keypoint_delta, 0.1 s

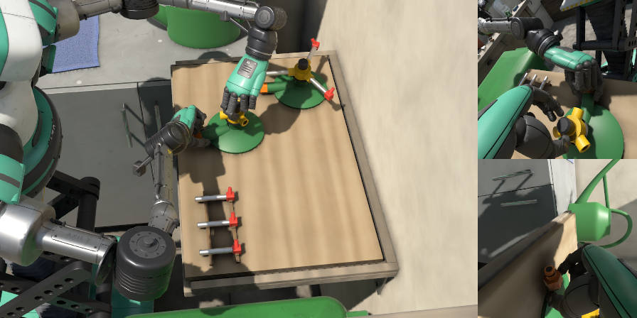R -74 1154 929, 61 75 25, -37 0 93, 9, tips 15 32 123, 15 68 125, 6 45 62, -10 43 56, -22 42 51. L 9 1074 957, 0 100 0, 52 0 85, 30, tips 16 -26 123, 23 -71 125, 6 -71 124, -10 -40 65, -21 -39 59. Base. Camera 1191, 1 80 60, 100 -1 0

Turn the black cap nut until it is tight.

R500499500497501509504501492t501517494i502483495m500500500r500500500l500500500 L499499503486500512519501488t500505501i500499500m500499501r500500501l500500500 B500500500
